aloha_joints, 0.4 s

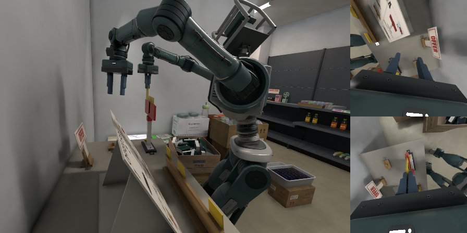R joints 112 11 -94 66 -70 98 -70, 518 -36 346, -1 1 -100, -81 -58 0, 2. L joints 127 36 -123 80 -65 91 -53, 520 266 326, 0 11 -99, 100 4 0, 44. Torso joints 415. Base. Camera 132 841 377, 23 -95 -20, -97 -25 7
[2.216, 0.634, -2.142, 1.400, -1.135, 1.590, -0.925, 0.40, 1.951, 0.200, -1.647, 1.155, -1.217, 1.716, -1.225, 0.02, 0.415, 0.000, 0.000, 0.000]

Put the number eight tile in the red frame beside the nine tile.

[2.217, 0.635, -2.142, 1.401, -1.135, 1.590, -0.925, 0.40, 1.903, 0.226, -1.665, 1.223, -1.247, 1.657, -1.197, 0.00, 0.415, 0.000, 0.000, 0.000]
